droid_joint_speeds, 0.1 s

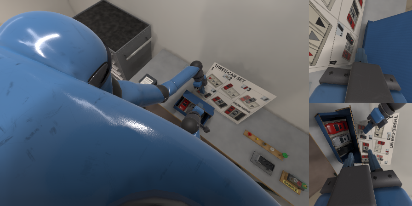R joints -49 -14 129 -36 -80 -46, 415 -22 247, 76 0 -65, 65 0 76, 44. L joints -8 31 58 35 -84 -83, 612 10 132, 1 -57 -82, -100 -2 1, 0. Torso joints 787. Base. Camera 75 36 887, 29 24 -93, 63 -77 0

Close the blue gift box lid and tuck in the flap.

[-0.01, 0.00, 0.01, -0.01, -0.01, 0.01, 0.53, -0.02, 0.02, -0.06, 0.00, 0.05, -0.01, 1.00, 0.000, 0.000, 0.000, 0.00]
